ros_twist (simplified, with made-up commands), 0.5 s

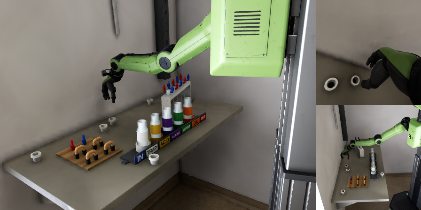R 692 -433 919, 1 0 -100, 81 -58 1, 52, tips 15 14 124, 24 80 125, 7 80 125, -10 40 66. Base. Camera 29 759 1344, 31 -89 -33, -95 -31 -4

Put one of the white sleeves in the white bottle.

twist: {linear: {x: -0.001, y: 0.000, z: -0.082}, angular: {x: 0.00, y: 0.00, z: 0.00}}
gripper: {position: 0.052}
thumb: {thumb_x: 0.000, thumb_y: 0.000, thumb_z: 0.000}
index: {index_x: 0.000, index_y: 0.000, index_z: 0.000}
middle: {middle_x: 0.000, middle_y: 0.000, middle_z: 0.000}
ring: {ring_x: 0.000, ring_y: 0.000, ring_z: 0.000}
cmd_vel: {linear: {x: 0.000, y: 0.000}, angular: {z: 0.000}}
